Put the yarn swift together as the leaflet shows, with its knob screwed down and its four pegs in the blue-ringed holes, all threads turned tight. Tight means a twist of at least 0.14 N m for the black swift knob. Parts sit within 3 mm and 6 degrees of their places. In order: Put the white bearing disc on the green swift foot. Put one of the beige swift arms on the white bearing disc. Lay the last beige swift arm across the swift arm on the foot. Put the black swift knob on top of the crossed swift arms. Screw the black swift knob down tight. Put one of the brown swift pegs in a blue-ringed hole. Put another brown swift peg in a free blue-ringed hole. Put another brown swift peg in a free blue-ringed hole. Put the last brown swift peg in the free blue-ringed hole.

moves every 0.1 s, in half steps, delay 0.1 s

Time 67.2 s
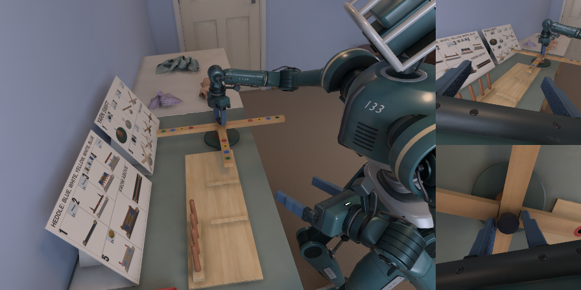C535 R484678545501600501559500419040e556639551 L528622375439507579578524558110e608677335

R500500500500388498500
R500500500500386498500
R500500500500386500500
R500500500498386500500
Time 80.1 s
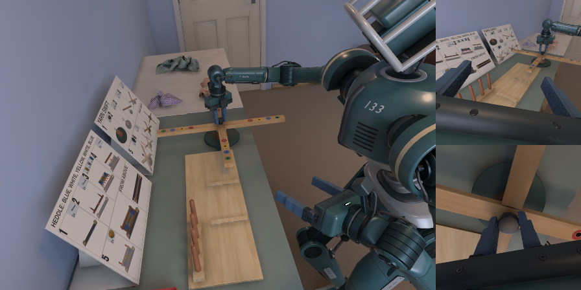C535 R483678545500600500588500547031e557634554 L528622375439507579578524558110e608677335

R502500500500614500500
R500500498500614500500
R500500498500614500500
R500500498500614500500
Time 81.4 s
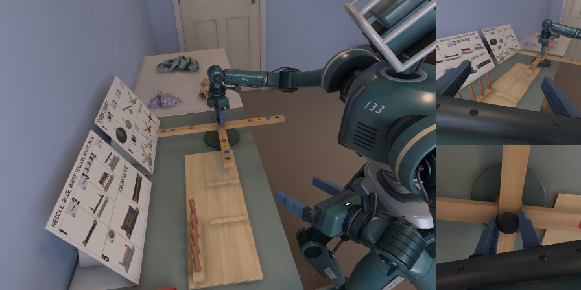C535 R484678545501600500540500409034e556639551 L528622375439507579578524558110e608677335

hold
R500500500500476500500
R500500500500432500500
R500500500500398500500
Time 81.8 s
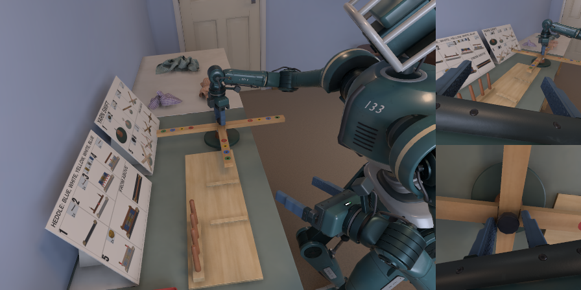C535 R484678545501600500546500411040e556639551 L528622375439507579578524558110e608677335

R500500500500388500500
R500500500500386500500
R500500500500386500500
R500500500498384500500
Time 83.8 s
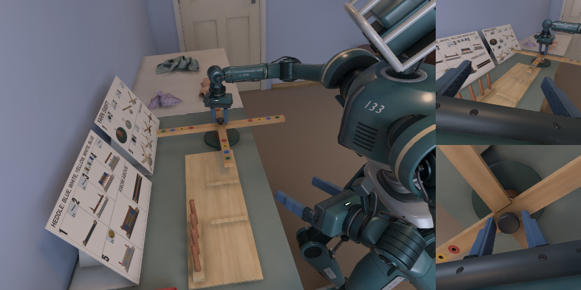C535 R484678545501600501402501518041e557629555 L528622375439507579578524558110e608677335

R500500500498386500500
R500500500500386500500
R500500500500384500500
R500500500500384498500
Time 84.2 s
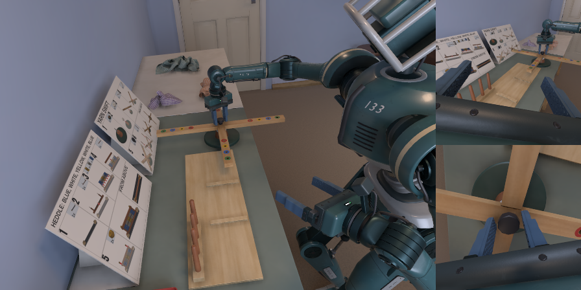C535 R484678545500600500420501441041e557628556 L528622375439507579578524558110e608677335

R500500500500386498500
R500500500500410500500
R500500500500454500500
R500500500
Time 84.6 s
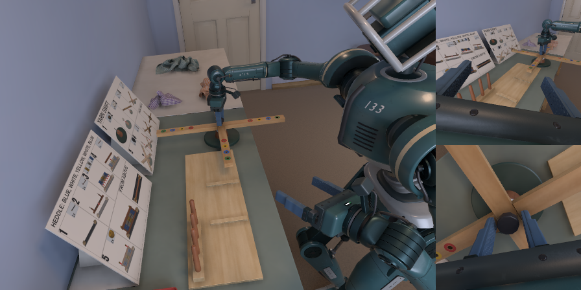C535 R484678545501600501478501402040e557627556 L528622375439507579578524558110e608677335

hold
hold
R500500500500502500485
hold
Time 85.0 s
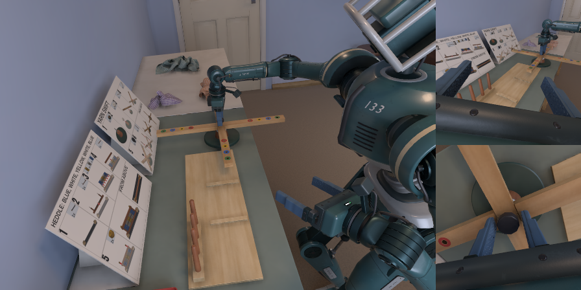C535 R484678545501600501489501401040e557627556 L528622375439507579578524558110e608677335

R500500500500500500500
hold
R500500500500524500500
R500500500500566500493
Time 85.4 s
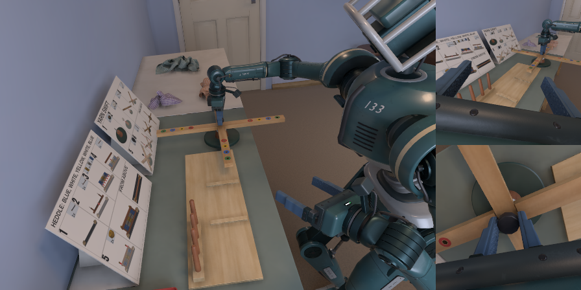C535 R484678545501600501489501401031e557627556 L528622375439507579578524558110e608677335

R500500500500596502500
R500500500500608502504
R500500500500610500500
R500500500500610500500
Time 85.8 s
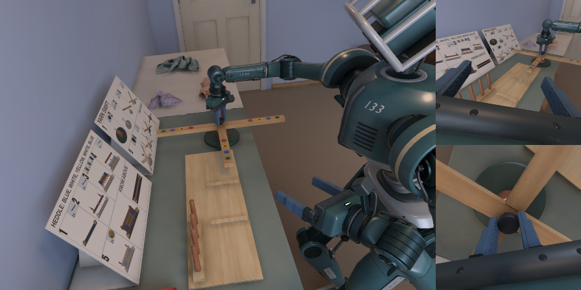C535 R484678545501600500428501430030e557628556 L528622375439507579578524558110e608677335

R500500500502608500500
R500500500502608500500
R500500500500610500500
R500500500500610500500
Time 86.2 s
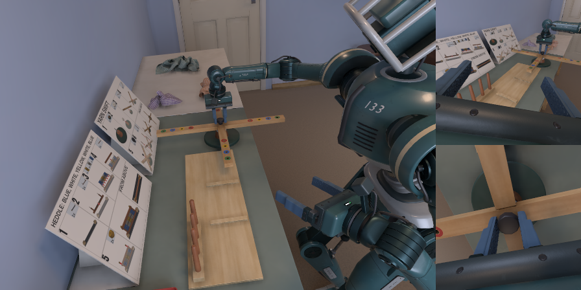C535 R483678545501600500400501492030e557629555 L528622375439507579578524558110e608677335

R500500500502610500500e501514496
R500500500502610500500
R502500500502610502500
R502500500502610502500
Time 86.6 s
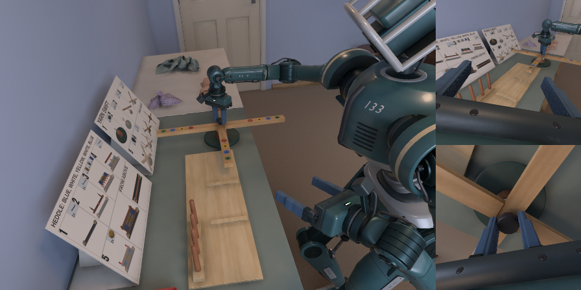C535 R483678545501600500431501572030e557631555 L528622375439507579578524558110e608677335

R502500500500610500500
R502500500500610500500
R502500500502608500500
R502500500502608500500
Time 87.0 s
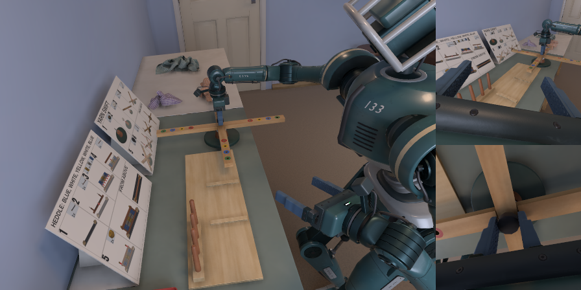C535 R483678545501600500492500600030e557632554 L528622375439507579578524558110e608677335

R502500500502610500500
R502500500502610500500
R502500500502586500500
R500500500500546500500
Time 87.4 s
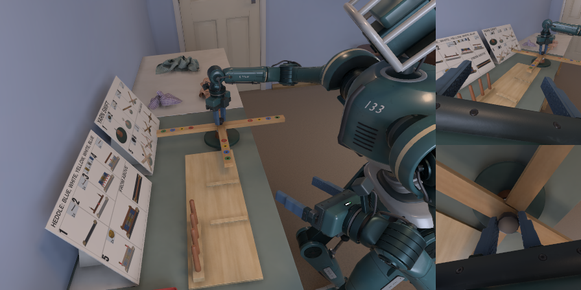C535 R483678545501600501570499571031e557633554 L528622375439507579578524558110e608677335

R500502500
hold
hold
R500502500500502500515
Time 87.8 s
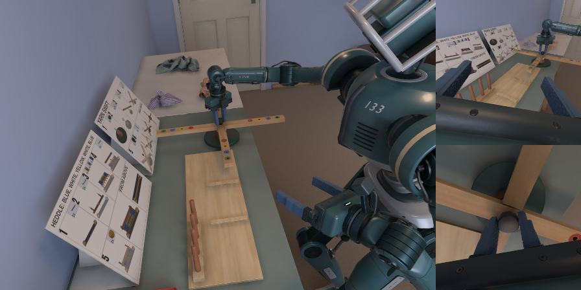C535 R484678545501600500578499562031e557634554 L528622375439507579578524558110e608677335

R500502500500502500512
hold
hold
hold
hold
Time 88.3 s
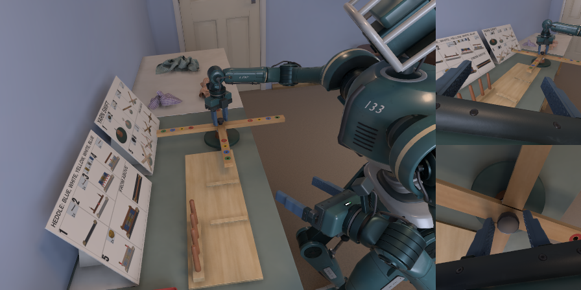C535 R484679545501600500579499562046e557634554 L528622375439507579578524558110e608677335

R500498500500500500507
hold
hold
hold
R500482500
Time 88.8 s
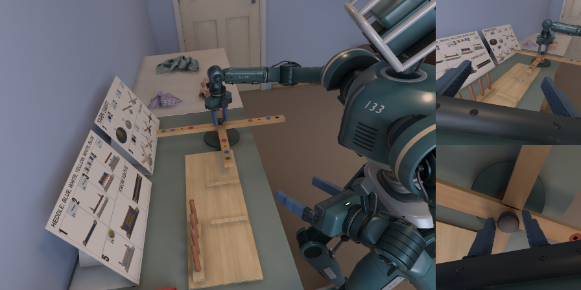C535 R484678545501600500579499562043e557634554 L528622375439507579578524558110e608677335

R500460498500498502500
R498440488501492506500
R494432471502484508491
R491436441502476512500
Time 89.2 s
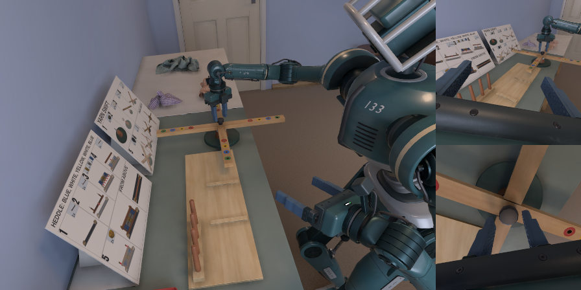C535 R483671544499600501577500564043e557632554 L528622375439507579578524558110e608677335

R487444413503468516500
R488460394503466518500
R487472388504466520500e475500484
R486482387502466520500e470502479
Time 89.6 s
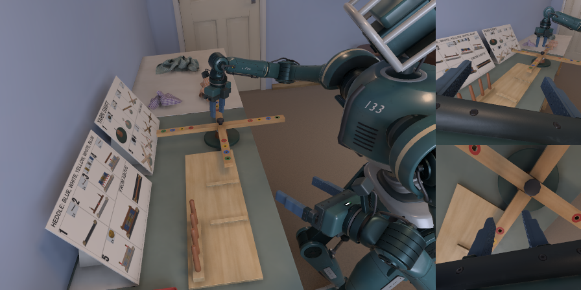C535 R481660528488599502562506578043e553631552 L528622375439507579578524558110e608677335

R486484387501464518500e464508472
R486488383501464518500
R486490383501466518500
R486494385503466518500
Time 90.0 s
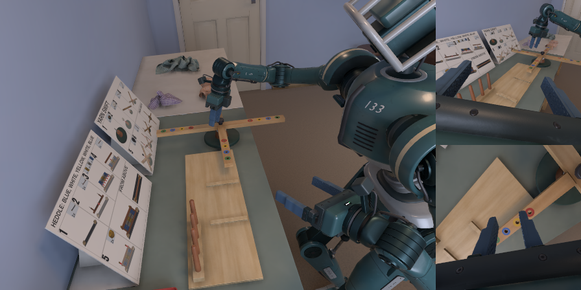C535 R478656504475597500539511591034e546632547 L528622375439507579578524558110e608677335

R486496383504466520500
R486500383502466520500
R488502382502464520500
R488506382503464518500
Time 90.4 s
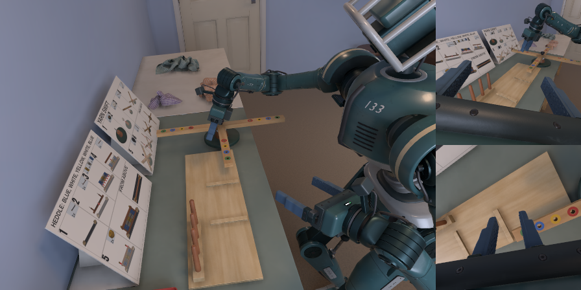C535 R474655480462593495515512598034e536636537 L528622375439507579578524558110e608677335

R487508380503466518500
R486512383502466520500
R488516384502466520500
R488518384502466520500
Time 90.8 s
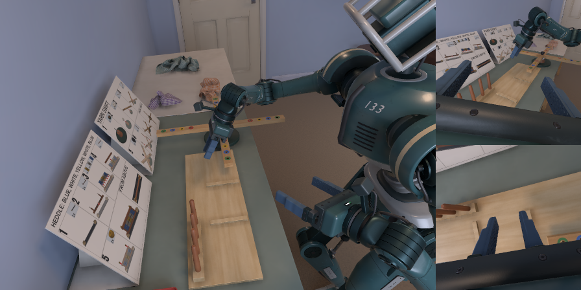C535 R471657455453587486488509599034e528639524 L528622375439507579578524558110e608677335

R488522384501466518500
R485528391503466518500
R484534403503470518500
R485536432500478512500
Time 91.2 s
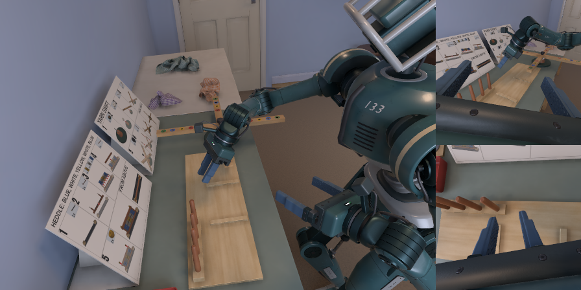C535 R468662431447581476463503593034e524641510 L528622375439507579578524558110e608677335

R489534461499486506500
R493520487
R498508498
R500502500
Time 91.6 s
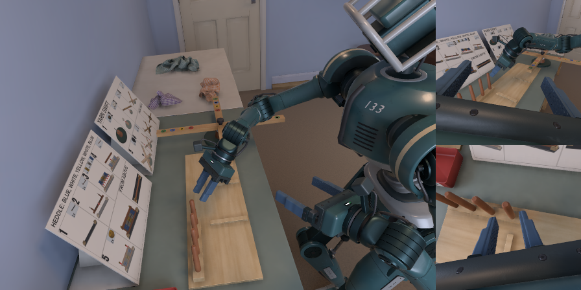C535 R466668421445578470453500588034e523644505 L528622375439507579578524558110e608677335

hold
R498504500
R491516496
R484530491
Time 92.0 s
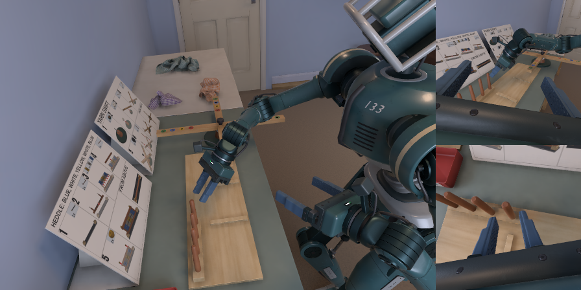C535 R466669421445578470453500588034e523644505 L528622375439507579578524558110e608677335

R477540486
R475544486500500502500
R475540488
R482536489
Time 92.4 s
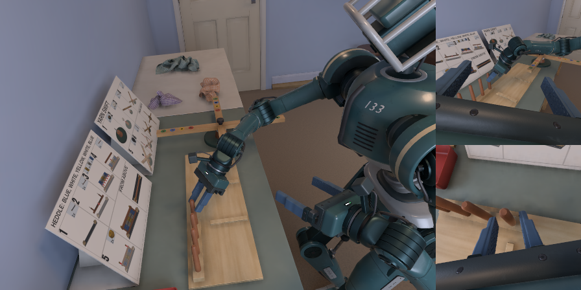C535 R461677418445578471453500588034e524646501 L528622375439507579578524558110e608677335

R484528491
R489520494
hold
hold
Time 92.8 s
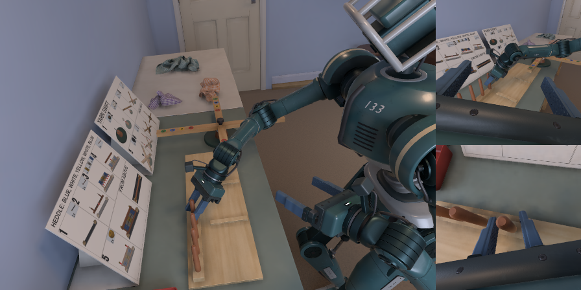C535 R458683417444578471453500588034e524648499 L528622375439507579578524558110e608677335

R500500500
R500500500500500500467
hold
hold
hold
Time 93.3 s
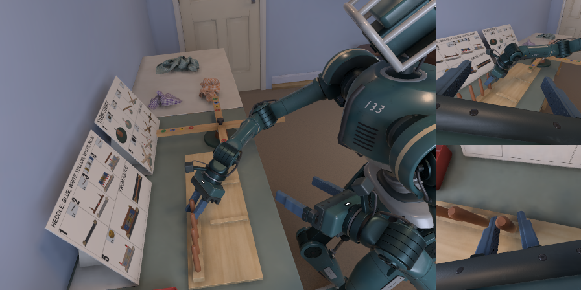C535 R458683417444578470453500588024e524648498 L528622375439507579578524558110e608677335

hold
hold
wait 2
R500482500
R498462502
